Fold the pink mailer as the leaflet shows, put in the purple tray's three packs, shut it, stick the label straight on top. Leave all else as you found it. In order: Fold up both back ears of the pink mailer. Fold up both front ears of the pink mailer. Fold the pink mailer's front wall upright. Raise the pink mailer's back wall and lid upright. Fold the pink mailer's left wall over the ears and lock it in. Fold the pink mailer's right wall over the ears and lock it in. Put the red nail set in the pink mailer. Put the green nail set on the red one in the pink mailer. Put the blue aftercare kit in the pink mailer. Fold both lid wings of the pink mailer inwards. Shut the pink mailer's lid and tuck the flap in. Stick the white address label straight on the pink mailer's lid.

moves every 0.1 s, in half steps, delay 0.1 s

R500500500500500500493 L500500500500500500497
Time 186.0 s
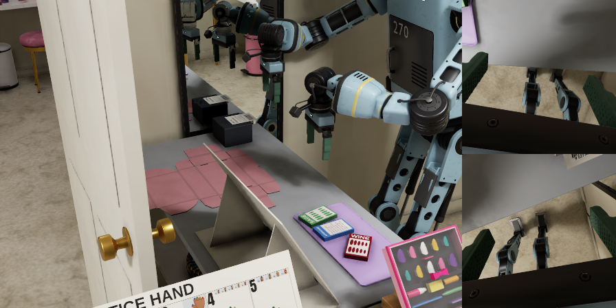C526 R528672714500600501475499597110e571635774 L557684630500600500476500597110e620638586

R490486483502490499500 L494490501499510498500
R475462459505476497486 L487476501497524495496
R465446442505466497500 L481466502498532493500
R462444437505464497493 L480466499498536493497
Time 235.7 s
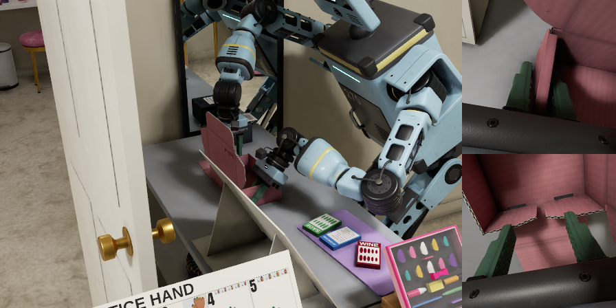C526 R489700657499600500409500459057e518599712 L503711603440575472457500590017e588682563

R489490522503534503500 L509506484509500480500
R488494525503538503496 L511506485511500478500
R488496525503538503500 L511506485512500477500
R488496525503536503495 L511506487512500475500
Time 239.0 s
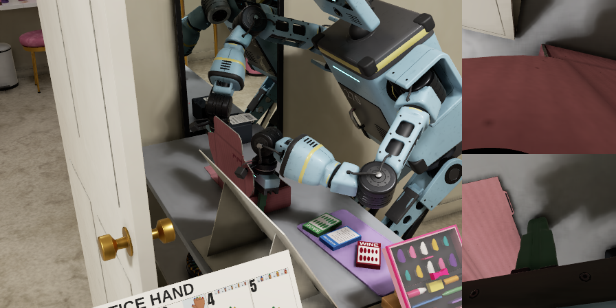C526 R479717682492598516459482590000e510609722 L510714594487599494457500590009e583677561

hold
R503506497
R509506484
R514504471500498500500
R515498473
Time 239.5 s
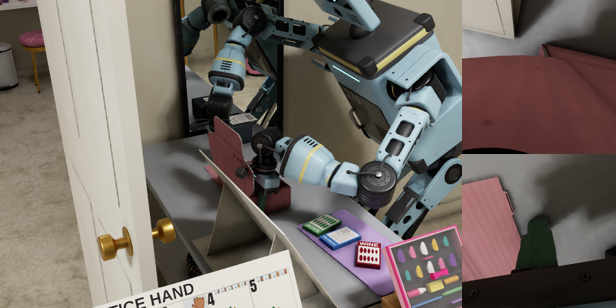C526 R479717682492598517459482590000e510609721 L510714594487599494457500590009e583677561

R509490486
R502480492
R505472491
R507466485495500496500
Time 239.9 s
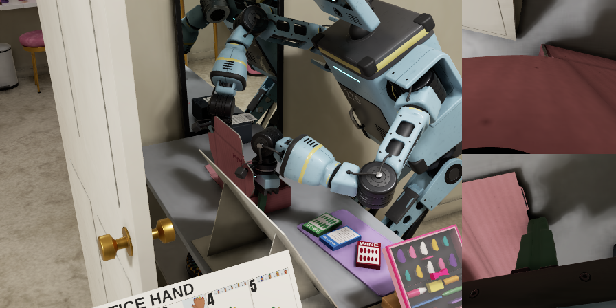C526 R481715678492598517459481589000e511609720 L510714593487599494457500590009e584676561

R509464480491500495500
R513466473489498494500
R516470470489498494500
R517476466489500494500
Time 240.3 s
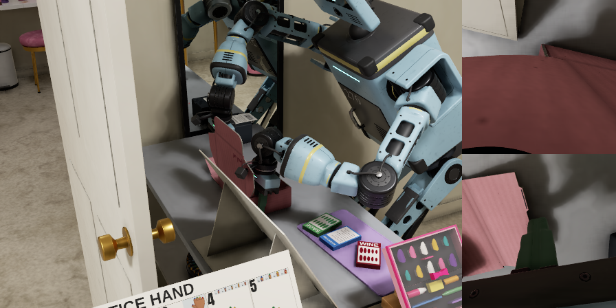C526 R482708676494599513458486590000e511605722 L510714593487599494457500590009e584676561

R517486466489500494500
R514500469489498494500
R512512475489498494500
R511520480489500494500
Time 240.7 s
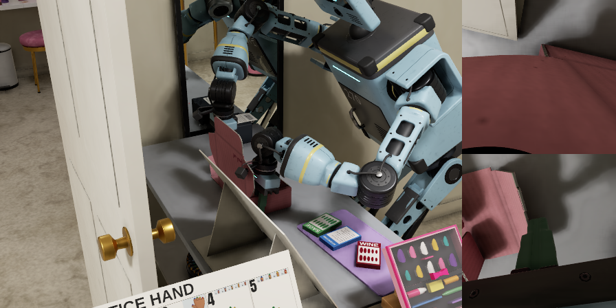C526 R485704670497600506458493590000e511604724 L510714593487599494457500590009e584676561

R506522487491500495500
R504516493
hold
hold
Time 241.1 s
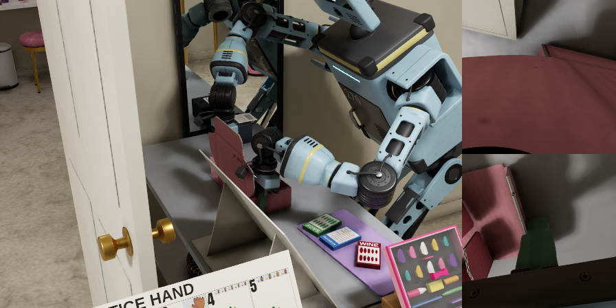C526 R486708667500600501458499591000e510608724 L510714593487599494457500590009e584676561

R500500500500500500518
R501492498
R504480495500500500533
R505472491
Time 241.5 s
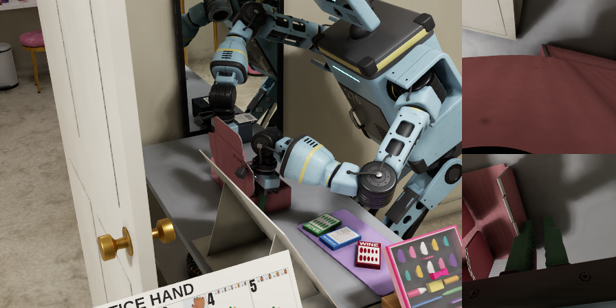C526 R486707667500600501458499591018e510607724 L510714593487599494457500590009e584676561

R508466490500500500527
R509468486494500498500
R509476480485500493519
R510488476477500488500
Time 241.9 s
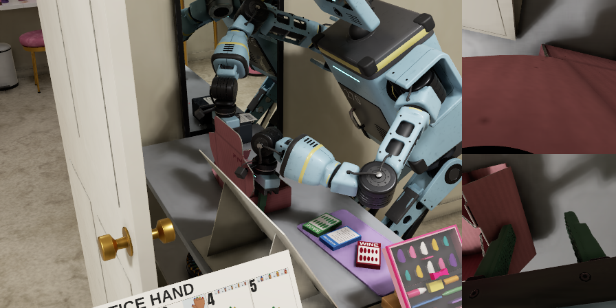C526 R488700664500600499458501591057e511604726 L510714593487599494458500591009e584676561

R514496469469500486500
R518502464467500485500
R519508460467500485486
R517510455466500489500
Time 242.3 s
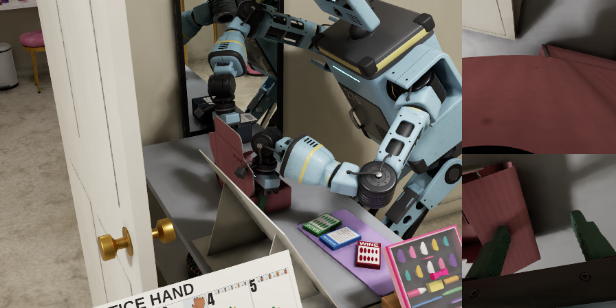C526 R491699658510597479459523588070e508609734 L510714594487599494458500591009e584676561

R514506450468504496482
R507504452472508508500
R499504458477512518497
R495506469489512522500
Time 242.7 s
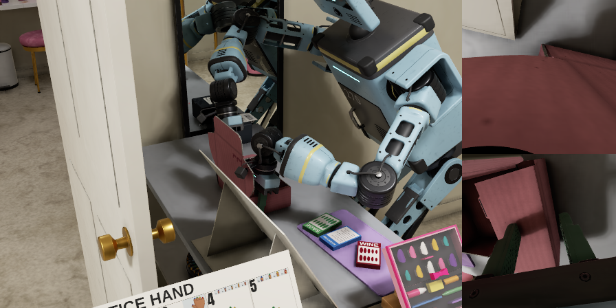C526 R494700647509589454462545581042e506614737 L510714594487599494457500590009e583677561

R494508481500510521500
R493510489506508519500
R494510492511506518495
R492514491512506523500
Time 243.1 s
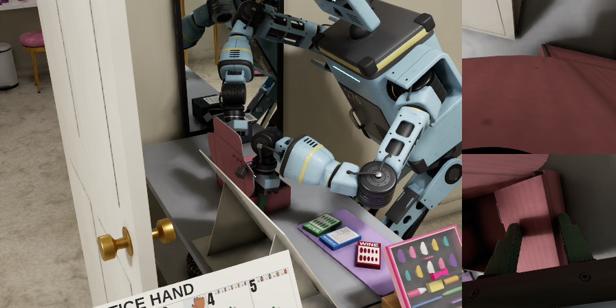C526 R493701643494588453461541582042e509607729 L510714594487599494457500590009e583677561

R486518491514508528497
R484520493517508531500
R484518493517506533496
R483516494514504534500
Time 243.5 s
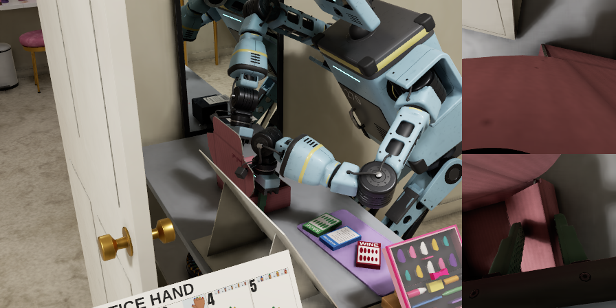C526 R491704642475590463459525588036e520596709 L510714594487599494457499590009e583677562

R485512493514504534494
R489514494512504533500
R491516495507504530495
R494516498501502523500
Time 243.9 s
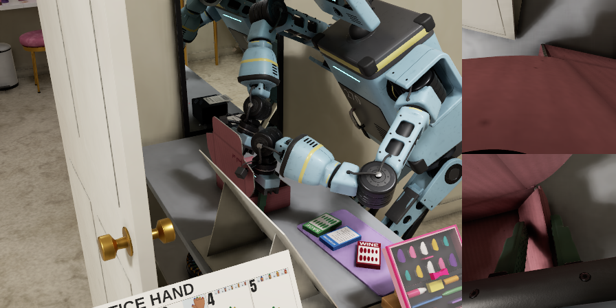C526 R488707641453584473457505590027e525598699 L510714594487599494456500590009e583677562

R496516501496500518492
R497518503495500509500
R499520504497502503490
R498522506500502500491
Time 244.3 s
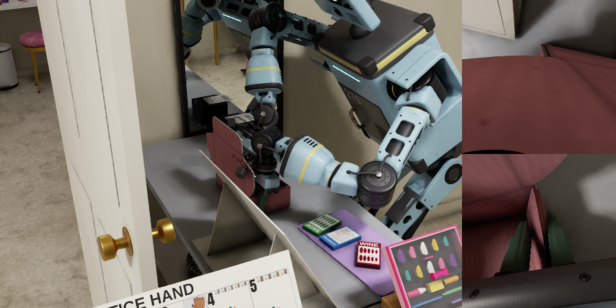C526 R487708641442577472457500590019e523602698 L510714594487599494456500590009e583677561

R498522506503502499492
R499520504503502499493
R499516502501502498494
R500514500501502498495
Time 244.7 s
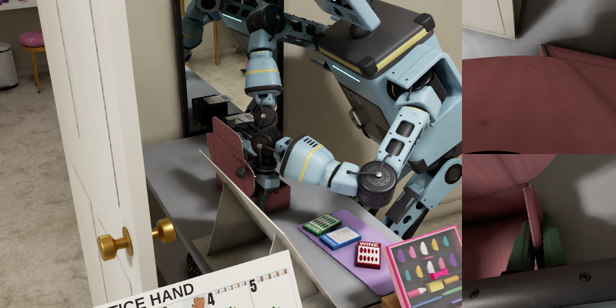C526 R486710642441576472457500590010e522604699 L510714594487599494456500590009e583677561

R500514500503502499495
R500514500503502499495
Re491516503
hold
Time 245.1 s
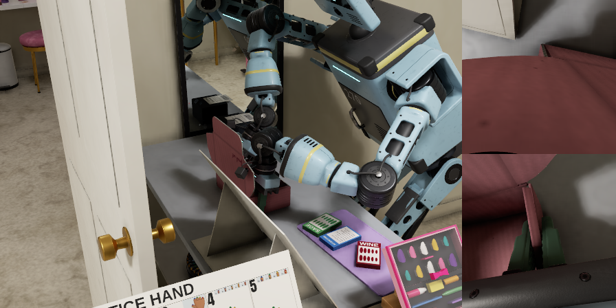C526 R486710642441576472457500590009e522604699 L510714594487599494456500590009e583677562

hold
hold
R500518500499504502506
R498522499498504508500e482536505
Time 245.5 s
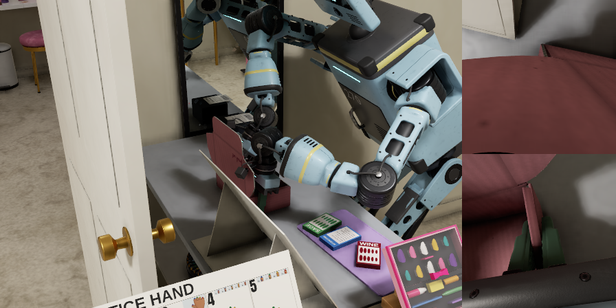C526 R486710642441576472456500590008e521604700 L510714594487599494456500590009e583677562

R498528499498502508506e479540508
R498528499e484534505
R500532500e484536505
R498538499500502500500e481544506
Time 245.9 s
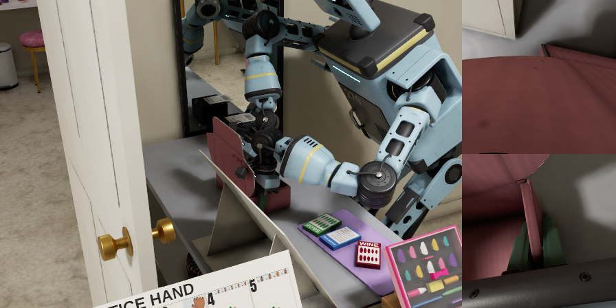C526 R486712642438573471457500590009e518609702 L510714594487599494457500590009e583677561

R498536499
R497530501499502504506
hold
hold
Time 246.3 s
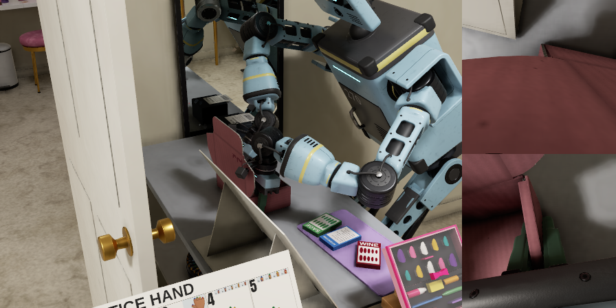C526 R487713642440575471457500590010e516611703 L510714594487599494456500590009e583677562

R496530499498502506514 L500502500500502500515
hold
R496526501 L498502499
R496526501498502506500
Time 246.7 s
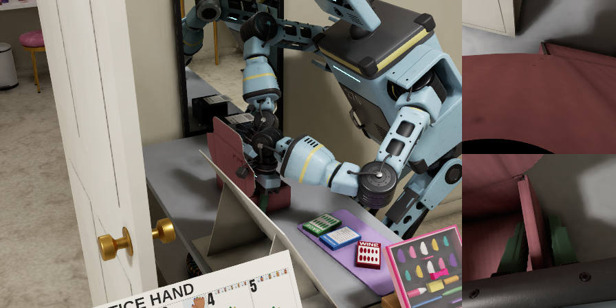C526 R487714642441575471457500590024e516611704 L510714594487599494457500590024e584677561

R497524501 L496498499501500498503
R506504506501502503500 L509470505
R519480513503502497503 L525432512500500500503
R529456516504502493500 L537408516
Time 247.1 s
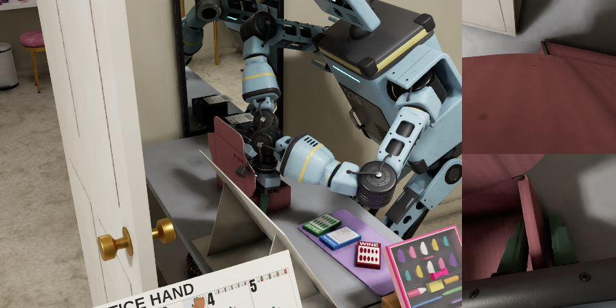C526 R487714642442577472457500590024e516610704 L511712594488599494457500590027e583676561

R530442516506500489500 L541406517500500500494
R525450512506500487500 L561434507501500496500
R518464510507500485505 L584470494505498491493
R514470509509500484500 L599490486506496487500
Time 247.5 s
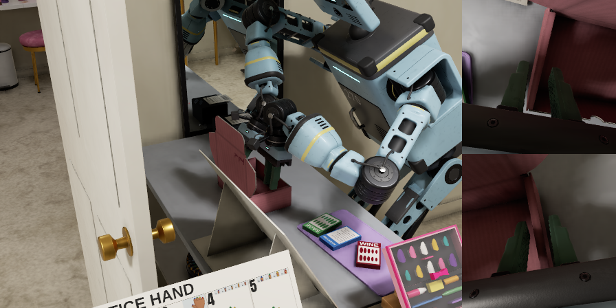C526 R493703646448582476457500590024e519599708 L521694597487599494457500590024e584672558

R513470506509500484500 L604492485506494487493
R512470508507500484500 L606492486506494487500
R510472509507500484500 L602494485506494487500
R501474515511492485500 L578502487
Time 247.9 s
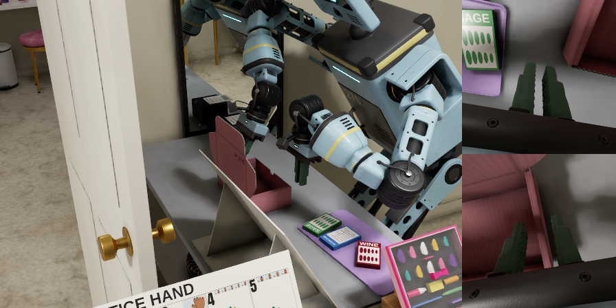C526 R497696648460590481457500590029e521593714 L545691594496600499454499589010e602670548

R491478522515480486500 L547512490502498494500
R481482527517474487500 L528516492
R480484529518472489500 L520518492501500498503
R480482529518472489500 L520518492
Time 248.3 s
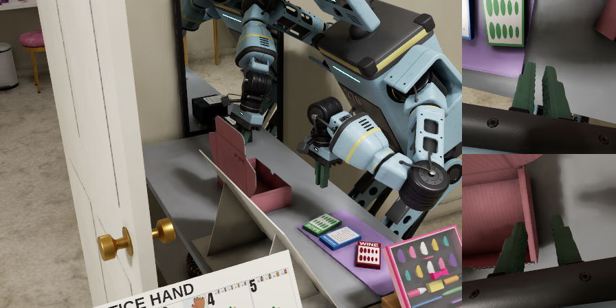C526 R494691652472595487445495583029e517594722 L555694592500600500453500588010e610669545

R482482530518472489500 L520516492500500500494
R480482529518472489500 L520516490
R477482531518470489500 L520518492
R479482531518470489500 L520518492
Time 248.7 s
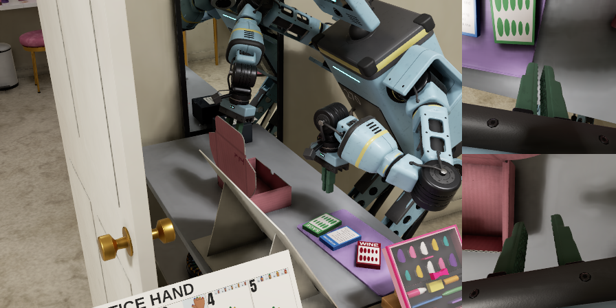C526 R491688658480598493430491571029e514596728 L559697590499600500453500588004e615668544

R479482531518472491500 L520518492500500500495
R480480529518472491500 L520516492
R480482529518472489500 L520516492
R479482531518472489500 L520516492
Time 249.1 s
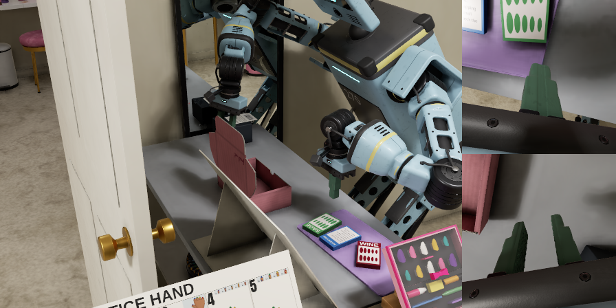C526 R486683665489599503415489552029e512599731 L563701589500600500453500588000e622666543

R479482531518472489500 L520516492
R487486521513480494500 L515512494
hold
hold
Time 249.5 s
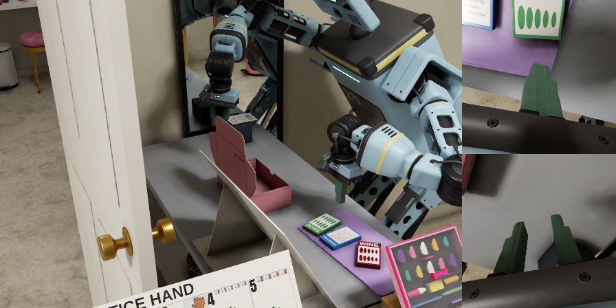C526 R482680670495599513406490534029e511601731 L567704587500600500453500588000e628663541

hold
L499536502
L499570504
L501562504
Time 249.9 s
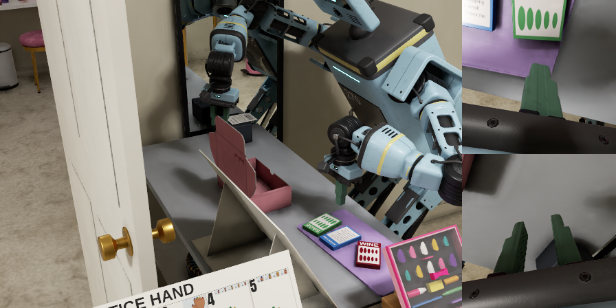C526 R482680670494599513406490533029e512601731 L567707587500600500453500588000e629664542

L499534504
L497514516
L493504529
L491504535
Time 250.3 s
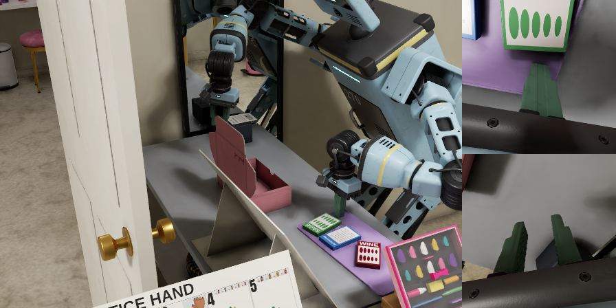C526 R483679670494599513406490533029e512601731 L567715589500600500452500588000e629668543

L491504535
L492504537
L493504535
L494504523
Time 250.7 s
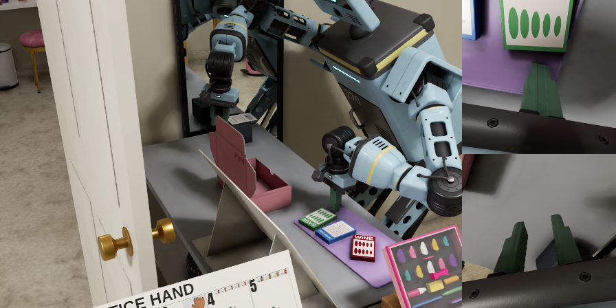C526 R482680670494599513406490534029e512601731 L565715596500600500452500588000e623675546

hold
hold
hold
L497472497500500500522e487472487
